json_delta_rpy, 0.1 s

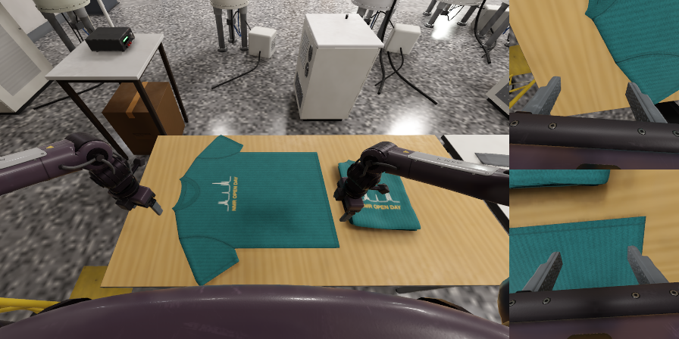R 451 -318 140, -1 0 -100, -100 -1 1, 86. L 415 362 208, -1 0 -100, -26 -97 0, 86. Base. Head 0 54. Camera 129 0 831, 58 0 -81, 0 -100 0

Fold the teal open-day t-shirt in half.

{"right": {"position": {"x": -0.1, "y": -0.3, "z": -5.4}, "rotation": {"roll": 0.0, "pitch": -0.2, "yaw": 0.0}, "grip": 0.73}, "left": {"position": {"x": 1.5, "y": -2.5, "z": -8.5}, "rotation": {"roll": 0.0, "pitch": 0.1, "yaw": -3.6}, "grip": 0.73}}
